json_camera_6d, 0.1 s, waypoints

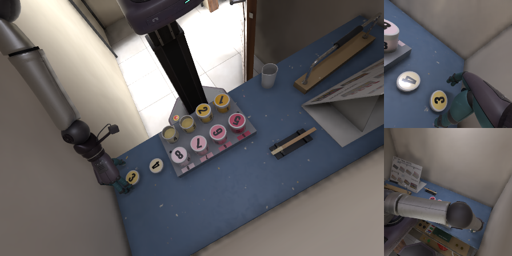R -247 178 711, 25 40 88, 39 79 -47, 89, tips 15 -5 124, 24 98 126, 6 98 125, -10 41 66, -21 39 60. Base. Camera 697, -25 -40 -88
{"arm": {"position": [-0.247, 0.178, 0.711], "rotation": [0.886, -0.461, -0.044, 0.390, 0.794, -0.467], "gripper": 0.089, "thumb": [0.015, -0.005, 0.124], "index": [0.024, 0.098, 0.126], "middle": [0.006, 0.098, 0.125], "ring": [-0.010, 0.041, 0.066], "little": [-0.021, 0.039, 0.060]}, "base": [0.000, 0.000, 0.000]}

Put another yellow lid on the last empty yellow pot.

{"arm": {"position": [-0.245, 0.183, 0.722], "rotation": [0.889, -0.456, -0.044, 0.385, 0.796, -0.468], "gripper": 0.088, "thumb": [0.015, -0.005, 0.124], "index": [0.024, 0.098, 0.126], "middle": [0.006, 0.098, 0.125], "ring": [-0.010, 0.041, 0.065], "little": [-0.021, 0.039, 0.060]}, "base": [0.000, 0.000, 0.000]}
